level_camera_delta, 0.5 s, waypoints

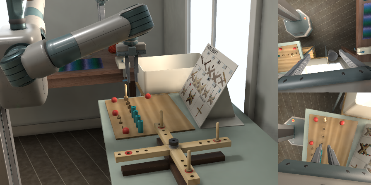R -51 515 1581, 0 100 -1, 98 0 19, 23. L -220 328 2030, 0 100 0, -19 0 98, 128. Base. Camera 673, -1 34 94, 100 4 0

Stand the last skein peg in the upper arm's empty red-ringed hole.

R462517615501500500500 L500500500500500500500 B500500500
